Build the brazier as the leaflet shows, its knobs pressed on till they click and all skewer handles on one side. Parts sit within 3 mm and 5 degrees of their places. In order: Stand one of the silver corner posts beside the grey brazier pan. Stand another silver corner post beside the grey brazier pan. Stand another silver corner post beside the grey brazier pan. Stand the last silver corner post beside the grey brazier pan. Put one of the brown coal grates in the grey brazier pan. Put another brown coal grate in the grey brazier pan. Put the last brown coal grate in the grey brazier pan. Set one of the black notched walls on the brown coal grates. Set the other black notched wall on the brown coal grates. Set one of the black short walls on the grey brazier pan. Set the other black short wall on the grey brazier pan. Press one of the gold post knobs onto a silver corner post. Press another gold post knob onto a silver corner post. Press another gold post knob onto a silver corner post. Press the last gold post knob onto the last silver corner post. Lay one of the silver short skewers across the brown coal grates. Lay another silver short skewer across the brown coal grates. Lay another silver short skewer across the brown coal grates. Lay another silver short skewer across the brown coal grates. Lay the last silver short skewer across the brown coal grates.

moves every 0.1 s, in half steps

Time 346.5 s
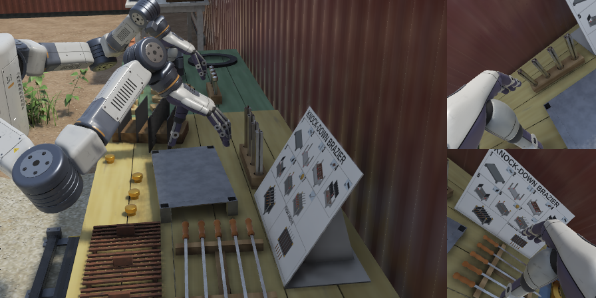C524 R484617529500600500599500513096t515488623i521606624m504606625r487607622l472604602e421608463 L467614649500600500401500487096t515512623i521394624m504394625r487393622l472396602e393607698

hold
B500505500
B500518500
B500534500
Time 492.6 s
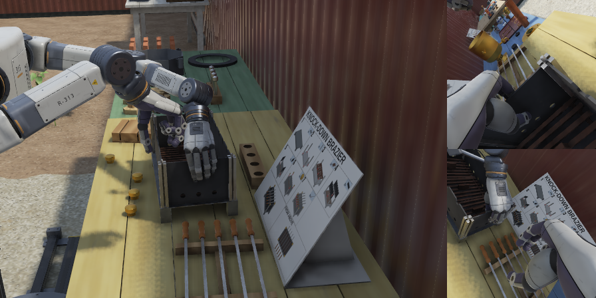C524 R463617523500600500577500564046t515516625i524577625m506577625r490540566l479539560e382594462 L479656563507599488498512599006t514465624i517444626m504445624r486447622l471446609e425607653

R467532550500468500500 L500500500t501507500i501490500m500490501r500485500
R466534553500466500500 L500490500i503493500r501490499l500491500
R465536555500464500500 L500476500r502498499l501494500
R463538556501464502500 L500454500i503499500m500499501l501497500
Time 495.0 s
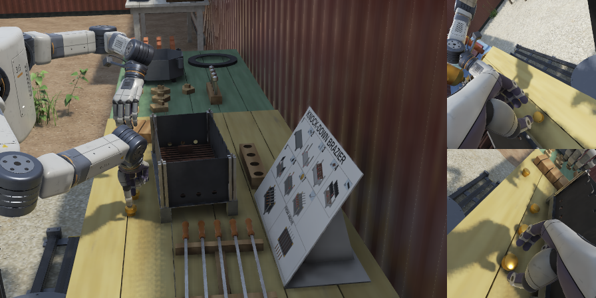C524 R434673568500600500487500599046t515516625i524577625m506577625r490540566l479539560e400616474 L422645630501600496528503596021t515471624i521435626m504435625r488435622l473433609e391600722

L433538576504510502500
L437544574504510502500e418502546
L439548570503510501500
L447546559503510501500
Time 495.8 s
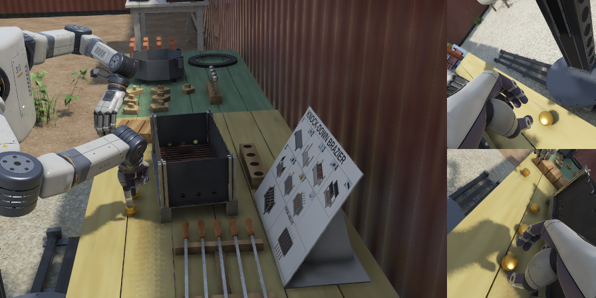C524 R434673567500600500487500599046t515516625i524577625m506577625r490540566l479539560e400616474 L403660652500600499538500593021t515472624i521435626m504435625r488435622l473433609e364602735

hold
hold
L500500500
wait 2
R503500501
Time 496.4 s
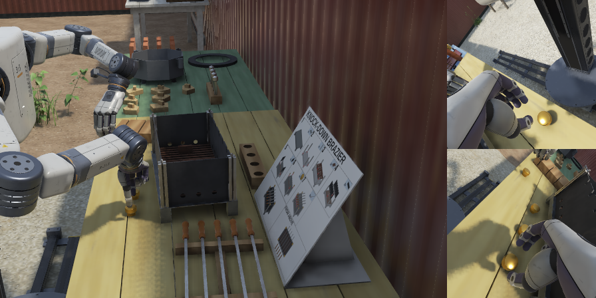C524 R434673567500600500487500599046t515516625i524577625m506577625r490540566l479539560e400616474 L402660652500600500539500592021t515471624i521435626m504435625r488435622l473433609e364602735

hold
hold
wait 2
Lt500504501i500494501m500498501r500501499
Lt499516503i501481503m500487503r501511493l501505499
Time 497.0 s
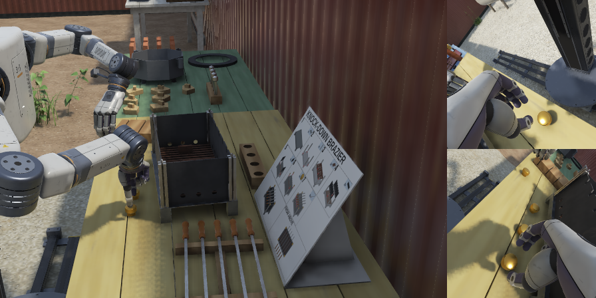C524 R434673568500600500487500599046t515516625i524577625m506577625r490540566l479539560e401616474 L402660652500600500539500592023t515472625i521434626m504435625r488435622l473433609e364602735

Lt500530501i502471501m501473502r502525473l505520488
Lt500535498i502466498m502465500r502523458l507529468
Lt501526496m502471498r501512458l505522458
Li501487497l501508467
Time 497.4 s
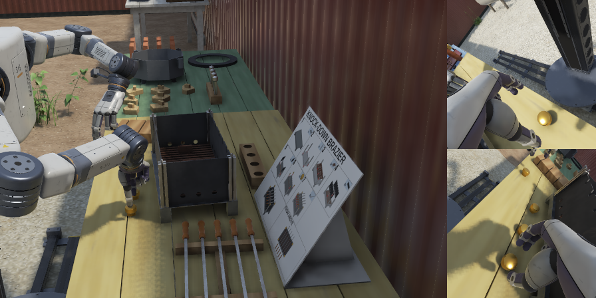C524 R434673568500600500487500599046t515516625i524577625m506577625r490540566l479539560e401616474 L402660652500600500539500592093t515507625i523398625m506400627r490461580l479462580e364602735

Lr500500490l499499484
Lm500498499r500500498l501500495
Lr500500498l501500498
Lr500500498l501500498
Ll500500498
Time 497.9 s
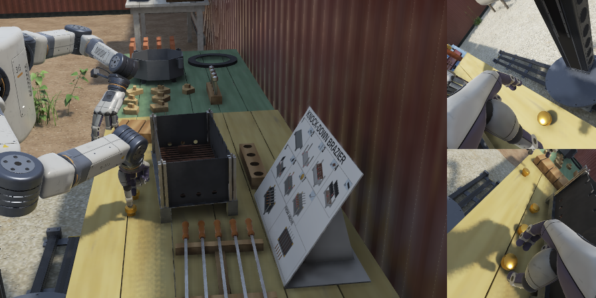C524 R434673568500600500487500599046t515516625i524577625m506577625r490540566l479539560e401616474 L402660652500600500539500592096t515512623i524394624m506393625r490460570l479462563e364602735

R500502500 Lr500500498l500500498
R500508500 Lr500500498
R497518499 Ll500500499
R497526499 Lr500500498l500499499
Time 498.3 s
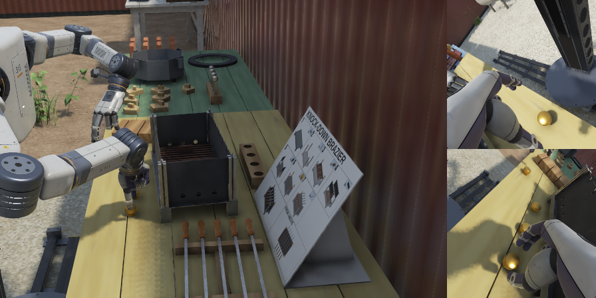C524 R434676567500600500487500599046t515516625i524577625m506577625r490540566l479539560e400616474 L402660652500600500539500592096t515512623i524394624m506393625r490460567l479461560e364602735

R497530499t500508500i500495500m500495500
R500526500
R500520500t500508500i500495500m500495500
R500510500t500506500i500495500m500495500
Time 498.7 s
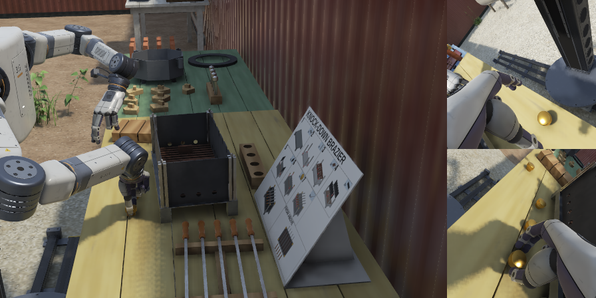C524 R434681567500600500487500599033t515524625i524572625m506572625r490540566l479539560e400618474 L402660652500600500539500592096t515512623i524394624m506393625r490460566l479461560e364602735

Rt500506500i500495500m500495500
Rt500506500i500495500m500495500
Rt500501499i500495500m500499500
Rt500503499i500499500m500498499
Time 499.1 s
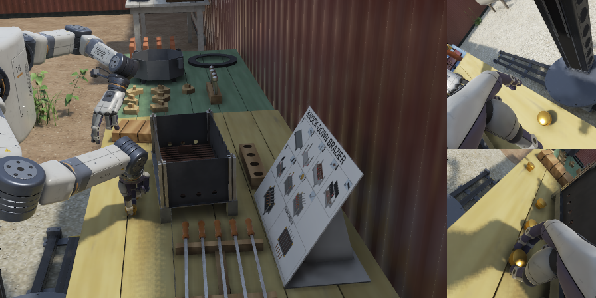C524 R434681568500600500487500599027t515527625i524568626m506569626r490540566l479539560e400619475 L402660652500600500539500592096t515512623i524394624m506393625r490460566l479461560e364602735

Rt501512497i499496499m500495498r500500499l500500499
Rt502521494i499493498m500491497r500500497l501500497
Rt502525492i498489497m500489496
Rm500488496r500500497 L500502500t500495501i500508501m500506500
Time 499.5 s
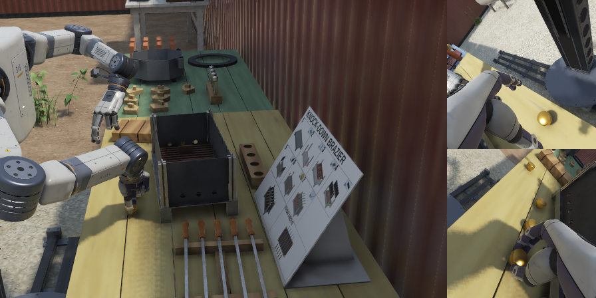C524 R434681567500600500487500599024t515529624i524568626m506569625r490540564l479539557e400619475 L402660652500600500539500592096t515512623i524394624m506393625r490460566l479461560e364602735

R500490500r500500497l501500497 L500512500t500489501i500515501m500512500
R500478500 L500524500t500488501i500514501m500512500
R500460500r500500497 L500542500t500487500i500512500m500512500
R500444500r500501497l500500498 L500552500t500488500i500512500m500512500
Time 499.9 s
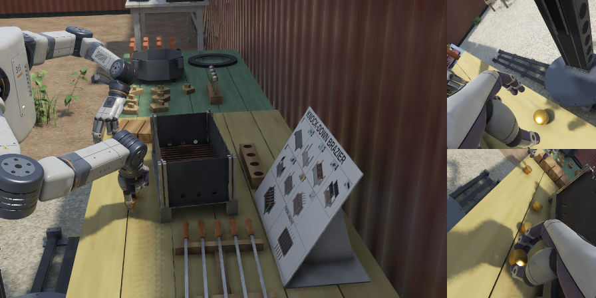C524 R434676567500600500487500599024t515529624i524567625m507569625r490540561l479539555e400617474 L403665652500600500538500592076t515499624i524410625m506407625r490460566l479461560e365604735

R503422501e505468492 L500548500t500487500i500511500m500512500
R506406499e508462493 L500534500t499488500i500505500m500512500
R513396495r500501498l500501498e511462498 L500518500t500495500i500505500m500505500
R521396492 Lt500497500m500505500
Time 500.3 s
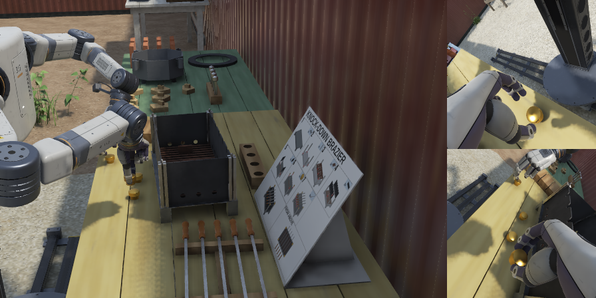C524 R435658567500600500487500599024t515529624i524567625m507569625r490540558l479539553e401610473 L403673652500600500539501592050t515485624i523420625m506420625r490460566l479461560e366607734

R533400490 Li500502500m500501500
R543406486r500501499l500501499 Lt500491499i500504499m500505499r500499498l500500499
R557416483 Lt500497500i500502500m500502500r500499500
R568428478 Lt501489499i500506500m500506499r500500498l500500498
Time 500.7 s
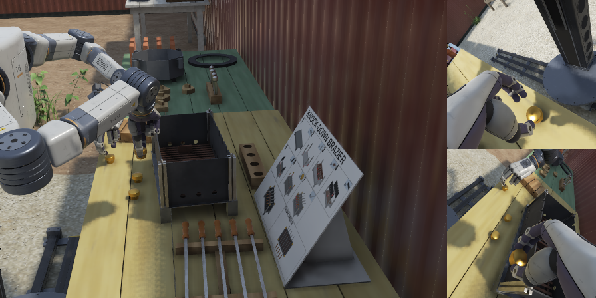C524 R446635563500600500487500599024t515529624i524567625m507569625r490542557l478541551e406605475 L403673652500600500539500592041t515480624i523425625m506424625r490459565l478461559e366607734

R570456477t503522492r499501499l500501500 Lt500503500i500498500m500499500r500500501l501500501
R566480478
R545506483 Li500496500
R524514490
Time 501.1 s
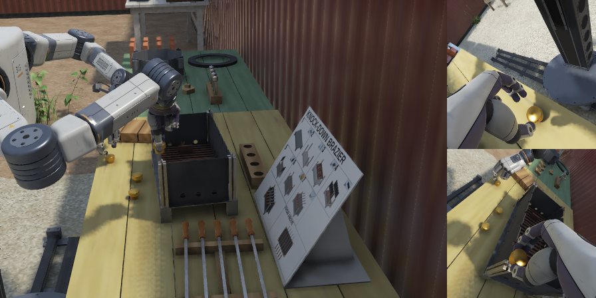C524 R457632559500600500487500599024t515530624i524568625m507569625r490542556l478542551e410604478 L403673652500600500539500592044t515482624i523423625m506423625r490460566l479461560e365607734

R510514497
hold
hold
hold
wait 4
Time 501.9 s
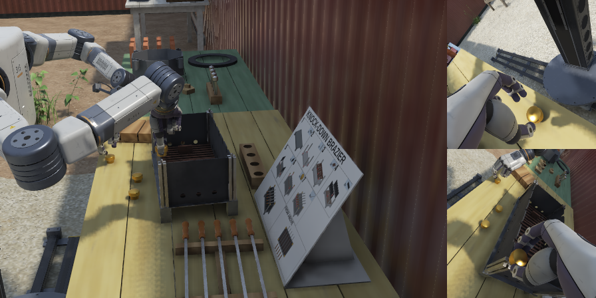C524 R458634559500600500487500599024t515530624i524568625m507569625r490542556l478542551e411604479 L403673652500600500539500592045t515483624i524422625m506423625r490459566l479461560e365607734

R499504498t503528490i498485495m499484494r500501500
R499508498t503529489i498484495e494498494
R500512496e494496494 L502500499
R500512496t503530488
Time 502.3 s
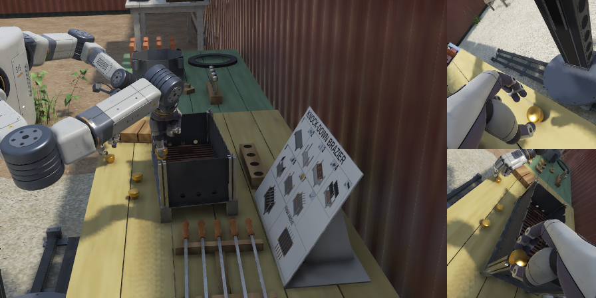C524 R458635558500600500487500599023t515529624i524567625m506568625r490543556l478542551e410604478 L403673652500600500539500592045t515483624i524422625m506423625r490459566l479461560e366607734

R499512498
R500512500
R500512500
R500512500
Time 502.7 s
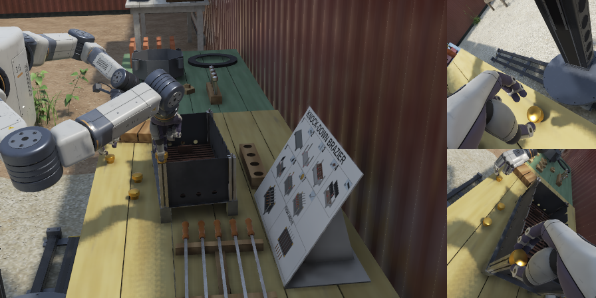C524 R458638558500600500487500599023t515530624i524567625m506568625r490543556l478542551e409605478 L403673652500600500539500592045t515483624i524422625m506423625r490459566l479461560e366607734

R500516500
R500518500
R500524500 L500502500
R500530500
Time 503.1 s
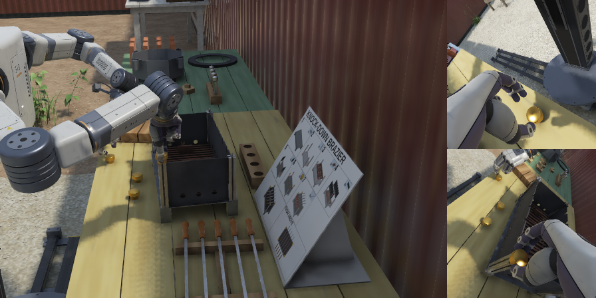C524 R458639559501600501488499599023t515529624i524566625m506568625r490543556l478542551e409605478 L402673652500600500539500592045t515483624i524422625m506423625r490459566l479461560e366607734

R502530499
hold
R501514497
R501500497
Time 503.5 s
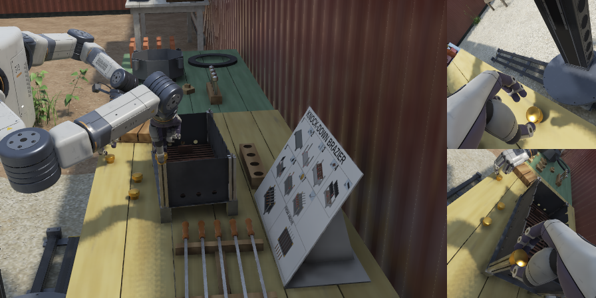C524 R458639559501600501487500599023t515529624i524566625m506568625r490543556l478542551e409606478 L402673652500600500539500592045t515483624i524422625m506423625r490459566l479461560e366607734

R502500499
hold
R500500500
hold
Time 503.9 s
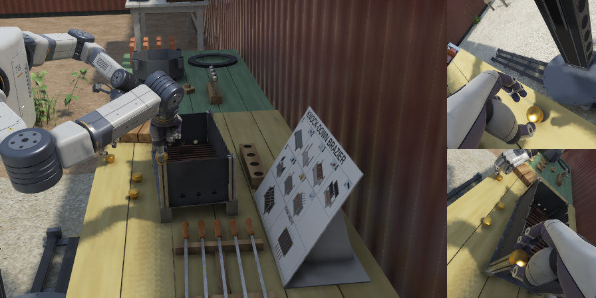C524 R458639558500600500487500599023t515529624i524566625m506568625r490543556l478542551e409606478 L403673652500600500539500592045t515483624i524422625m506423625r490459566l479461560e366607734

Rt502524492i498489497m500489496
R500500500t501508498i499496499m500496499 L500508504
Rt500499500i500501500m500501500 L500516507502500499500
R500498500t500497500i500503500m500503500 L499526505
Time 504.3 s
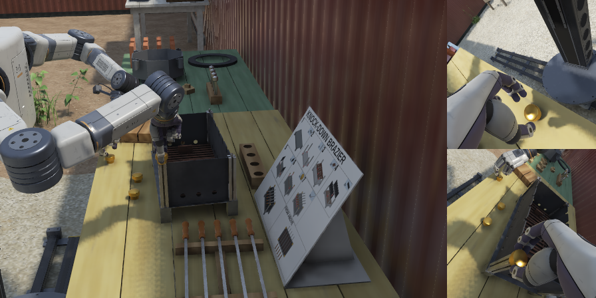C524 R458639558500600500487500599027t515527625i524568625m506569625r490543556l478542551e409606478 L403675653500600500538500592045t515483624i524422625m506423625r490459566l479461560e365607734

Rt500496500i500505500m500505500 L499530503t500495500i500505500m500504500
Rt500487500i500512500m500511500r500498503l501498502 L500528500
Rt500489500i500509500m500508500r500499503l500499503 L502520499i500505500
Rt500493500i500504500m500504500r500498507l501498506 Lt500496500i500505500m500504500
